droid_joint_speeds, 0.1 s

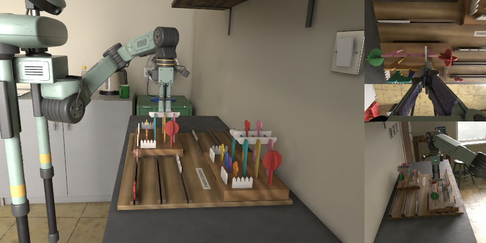R joints -64 115 63 117 55 100 -61, 582 -22 164, 0 0 -100, -1 -100 0, 0. Torso joints 601. Base. Camera 501 -1075 386, 13 96 -25, 99 -13 3

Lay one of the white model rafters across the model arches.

[0.10, -0.14, -0.02, -0.32, 0.16, 0.28, 0.83, 0.89, 0.000, 0.000, 0.000, 0.00]
